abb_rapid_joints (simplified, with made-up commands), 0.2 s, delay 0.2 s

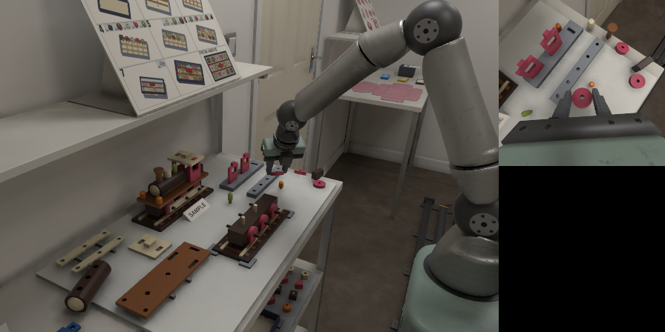R joints 3 22 -5 114 -38 29 72, 554 -137 92, 28 -36 -89, -76 -65 3, 38. Torso joints 454. Base. Camera 165 837 591, 40 -81 -43, -89 -46 4
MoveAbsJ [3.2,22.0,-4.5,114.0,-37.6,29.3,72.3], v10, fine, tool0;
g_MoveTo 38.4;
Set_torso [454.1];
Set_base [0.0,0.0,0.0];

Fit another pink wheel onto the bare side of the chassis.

MoveAbsJ [9.8,24.5,9.2,107.3,-23.1,37.8,49.6], v300, fine, tool0;
g_MoveTo 32.6;
